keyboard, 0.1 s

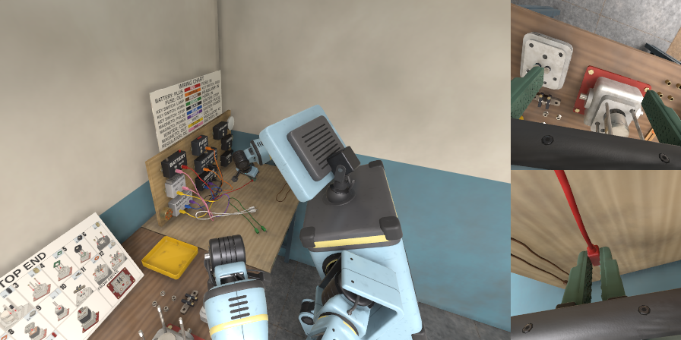R 16 780 1193, 31 82 47, -83 0 55, 11. L -45 642 371, 0 100 0, -27 0 -96, 110. Base. Camera 870, 2 52 85, 100 -4 0

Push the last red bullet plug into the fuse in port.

R> a7 r11 s5 q7 x11
